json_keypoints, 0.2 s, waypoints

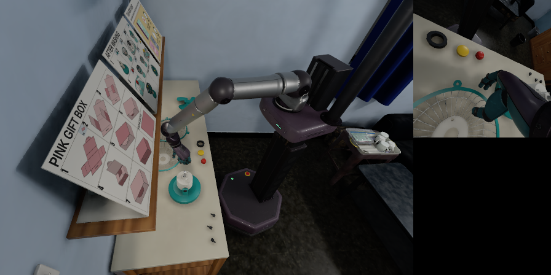R 559 -121 49, 25 -15 -96, -77 57 -29, 52, tips 15 13 124, 24 78 125, 6 81 125, -10 40 61, -22 40 56. Base. Camera 730 540 957, -30 -62 -73, -93 37 8
{"arm": {"points": [528.2, -103.0, 164.1, 586.4, -141.0, 59.9, 531.2, -100.3, 38.9], "thumb": [15.2, 12.8, 124.5], "index": [24.0, 78.1, 125.4], "middle": [5.7, 81.0, 125.2], "ring": [-10.1, 40.3, 61.1], "little": [-21.6, 39.8, 55.6]}, "base": [0.0, 0.0, 0.000]}

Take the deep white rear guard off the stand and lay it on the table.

{"arm": {"points": [523.1, -102.1, 189.3, 582.0, -142.9, 85.6, 523.4, -98.1, 63.3], "thumb": [15.1, 10.9, 124.6], "index": [24.0, 83.1, 125.5], "middle": [5.7, 83.1, 125.1], "ring": [-10.2, 40.6, 62.6], "little": [-21.4, 39.6, 57.4]}, "base": [-0.1, 0.2, 0.000]}
